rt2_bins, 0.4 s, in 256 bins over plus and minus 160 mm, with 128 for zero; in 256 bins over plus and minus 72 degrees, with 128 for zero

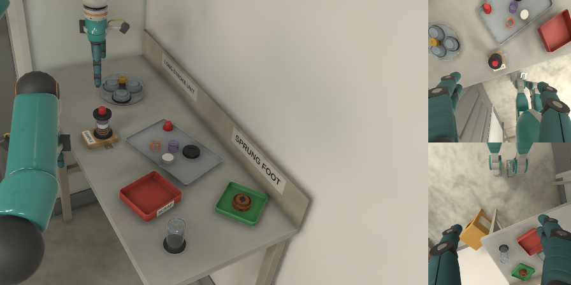R 358 -77 232, 1 0 -100, 0 100 0, 126, tips 0 -75 146, 12 74 147, -12 74 147. L 443 337 270, 1 0 -100, 0 -100 0, 126, tips 0 75 145, 12 -74 147, -12 -74 147. Base. Camera 492 -776 942, 21 74 -63, 98 -16 13

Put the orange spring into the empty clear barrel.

0 128 128 128 128 128 128 0 128 128 128 128 128 128 128 128 128 128 128 128 128 128 128 0 128 128 128 128 128 128 128 128 128 190 98 128
